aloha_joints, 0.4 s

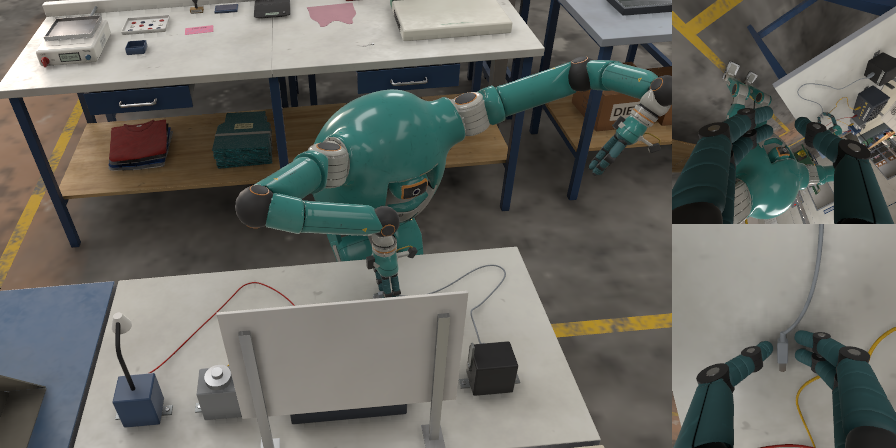R joints 127 89 -99 138 95 -73 84, 373 -229 17, 0 1 -100, 98 -17 0, 24, tips 0 -21 145, 12 20 146, -12 20 147. L joints 132 97 -84 81 -39 102 -33, 477 339 247, -13 -56 -82, 59 -71 40, 23, tips 0 21 146, 12 -20 147, -12 -20 147. Torso joints 347. Base. Camera 1350 -842 1207, -69 34 -64, 48 88 -5
[2.297, 1.686, -1.470, 1.406, -0.681, 1.780, -0.576, 0.19, 0.000, 0.021, 0.146, 0.012, -0.020, 0.147, -0.012, -0.020, 0.147, 2.214, 1.558, -1.725, 2.412, 1.662, -1.267, 1.458, 0.19, 0.000, -0.021, 0.145, 0.012, 0.020, 0.146, -0.012, 0.020, 0.147, 0.347, 0.000, 0.000, 0.000]

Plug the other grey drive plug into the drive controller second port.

[2.297, 1.686, -1.470, 1.405, -0.681, 1.781, -0.575, 0.18, 0.000, 0.021, 0.146, 0.012, -0.020, 0.147, -0.012, -0.019, 0.147, 2.211, 1.558, -1.726, 2.411, 1.663, -1.264, 1.456, 0.10, 0.000, -0.014, 0.145, 0.012, 0.013, 0.146, -0.012, 0.013, 0.147, 0.347, 0.000, 0.000, 0.000]
